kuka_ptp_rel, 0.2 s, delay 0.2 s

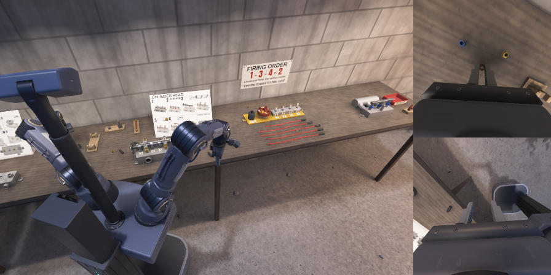R joints 29 11 9 105 -24 59 -100, 382 -386 186, 0 0 -100, -100 -1 0, 40. L joints 68 52 34 56 -47 55 15, 424 706 33, 13 16 -98, 75 -66 0, 12. Torso joints 576. Base. Camera -348 -550 1037, 70 22 -68, 28 -96 -2

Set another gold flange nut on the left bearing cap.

R: PTP_REL {A1 0.01, A2 0.04, A3 -0.01, A4 0.02, A5 -0.02, A6 -0.07, A7 0.00}
L: PTP_REL {A1 -0.11, A2 -0.15, A3 -0.32, A4 0.12, A5 0.30, A6 -0.12, A7 -0.05}
L: GRIP(0.0)
